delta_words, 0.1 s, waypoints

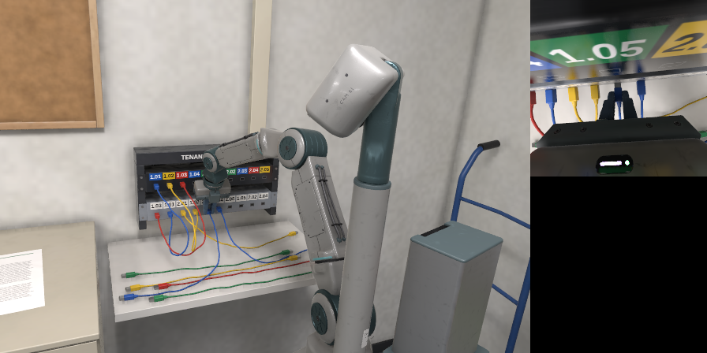R -164 529 1297, -15 91 39, 93 0 37, 13. Base. Camera 660, 2 30 96, 100 -5 0

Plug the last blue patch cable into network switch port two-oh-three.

R left 3 away 9 tipaway 0 close 13 B500500500
